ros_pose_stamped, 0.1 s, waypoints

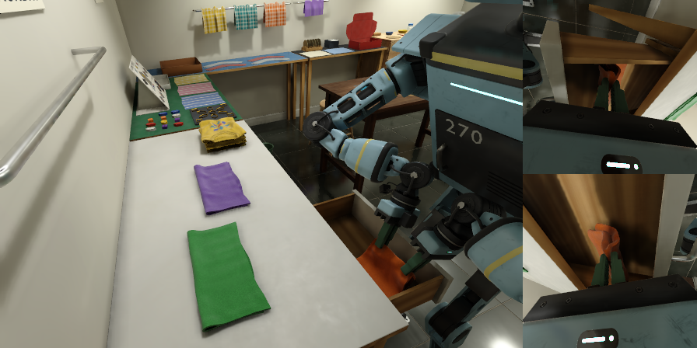R 285 -35 753, 44 15 -89, -90 1 -44, 7. L 282 59 755, 44 -15 -89, 90 1 44, 6. Base. Camera 739 343 1349, -25 -79 -56, -94 33 -5
right_pose: {position: {x: 0.2849, y: -0.0345, z: 0.7530}, orientation: {x: -0.697, y: 0.676, z: -0.107, w: 0.214}}
right_gripper: {position: 0.0065}
left_pose: {position: {x: 0.2818, y: 0.0593, z: 0.7549}, orientation: {x: 0.696, y: 0.678, z: 0.107, w: 0.213}}
left_gripper: {position: 0.0064}
base: {forward: 0.0000, left: 0.0000, turn_left: 0.000}

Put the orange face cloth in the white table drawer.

right_pose: {position: {x: 0.2809, y: -0.0340, z: 0.7490}, orientation: {x: -0.702, y: 0.678, z: -0.091, w: 0.196}}
right_gripper: {position: 0.0051}
left_pose: {position: {x: 0.2778, y: 0.0598, z: 0.7501}, orientation: {x: 0.698, y: 0.684, z: 0.085, w: 0.194}}
left_gripper: {position: 0.0040}
base: {forward: 0.0009, left: -0.0003, turn_left: 0.000}
